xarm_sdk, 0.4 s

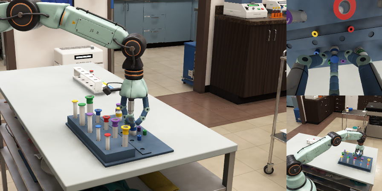R 569 -390 57, 0 0 -100, 63 78 0, 14, tips 0 -15 147, 13 8 146, -12 7 147. Base. Camera 6 -1468 540, 46 83 -31, 88 -48 2
arm.set_servo_cartesian([569.4, -390.2, 56.9, 180.0, 0.2, 141.3])
arm.set_gripper_position(82)
arm.move_thumb(0.0, -14.7, 146.6)
arm.move_index(13.5, 7.9, 146.3)
arm.move_middle(-12.5, 7.0, 146.6)
base.move(0.0, 0.0, 0.0)

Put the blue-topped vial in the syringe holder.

arm.set_servo_cartesian([569.4, -390.2, 69.8, 180.0, 0.2, 141.3])
arm.set_gripper_position(2)
arm.move_thumb(0.0, -2.7, 140.6)
arm.move_index(-0.9, -0.6, 137.1)
arm.move_middle(2.9, -1.5, 136.4)
base.move(0.0, 0.2, 0.0)
